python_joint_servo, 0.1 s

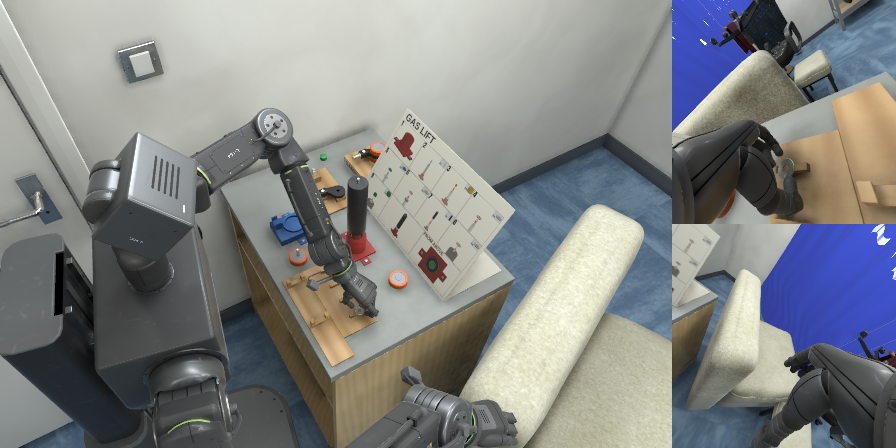R joints -4 133 -1 123 97 -33 46, 466 -326 1046, 0 0 -100, 100 0 0, 81, tips 13 -10 103, 18 89 104, 3 90 105, -11 90 102, -24 88 86. L joints 87 42 -127 115 30 -30 62, 437 88 754, -1 0 -100, -66 75 0, 17, tips 14 -18 90, 14 -60 92, 5 -36 62, -8 -34 56, -18 -33 50. Torso joints 672. Base. Camera 191 -519 1865, 19 61 -77, 95 -31 -1
right.servo_j([-0.078, 2.326, -0.012, 2.149, 1.692, -0.572, 0.804])
right.gripper.move(0.081)
right.move_thumb(0.013, -0.010, 0.103)
right.move_index(0.018, 0.089, 0.104)
right.move_middle(0.003, 0.090, 0.105)
right.move_ring(-0.011, 0.090, 0.102)
right.move_little(-0.024, 0.088, 0.086)
left.servo_j([1.520, 0.731, -2.214, 2.002, 0.524, -0.516, 1.075])
left.gripper.move(0.017)
left.move_thumb(0.014, -0.018, 0.090)
left.move_index(0.014, -0.060, 0.092)
left.move_middle(0.005, -0.036, 0.062)
left.move_ring(-0.008, -0.034, 0.056)
left.move_little(-0.018, -0.033, 0.050)
torso.move(0.672)
base.move(0.000, 0.000, 0.000)

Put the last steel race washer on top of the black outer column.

left.servo_j([1.510, 0.730, -2.211, 1.999, 0.516, -0.518, 1.077])
left.move_index(0.013, -0.060, 0.092)
base.move(0.000, 0.000, -0.001)
